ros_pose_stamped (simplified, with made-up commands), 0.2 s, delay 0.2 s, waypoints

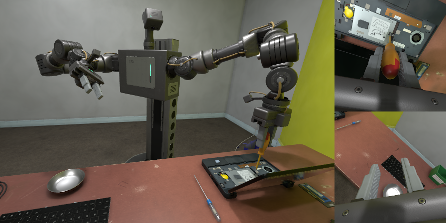R 521 134 274, 33 83 -46, 82 0 57, 36. L 278 659 145, 0 0 -100, -79 61 0, 26. Camera 835 606 389, -82 -48 -32, -52 85 5
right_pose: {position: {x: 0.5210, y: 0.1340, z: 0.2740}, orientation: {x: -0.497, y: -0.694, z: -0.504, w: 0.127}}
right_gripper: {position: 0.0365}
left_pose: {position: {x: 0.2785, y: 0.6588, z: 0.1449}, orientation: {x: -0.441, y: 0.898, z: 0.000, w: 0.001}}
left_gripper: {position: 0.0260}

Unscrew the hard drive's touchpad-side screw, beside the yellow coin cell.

right_pose: {position: {x: 0.5215, y: 0.1332, z: 0.2737}, orientation: {x: -0.497, y: -0.692, z: -0.507, w: 0.130}}
left_pose: {position: {x: 0.3199, y: 0.5822, z: 0.1457}, orientation: {x: -0.325, y: 0.946, z: 0.001, w: 0.001}}
left_gripper: {position: 0.0000}
